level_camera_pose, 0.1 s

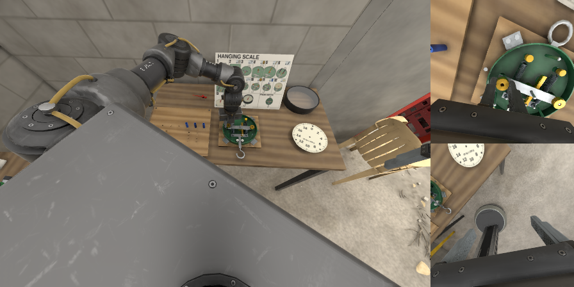R 458 317 74, 0 100 0, 83 0 -56, 110. L 74 671 458, 0 100 0, 99 0 12, 23. Base. Head 34 63. Camera 725, 0 89 45, 100 0 0
R614579269500600500583500444110 L518668365500600500599500512023 B500500500 E500500

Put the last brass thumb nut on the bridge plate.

L519669365500600500599500512000
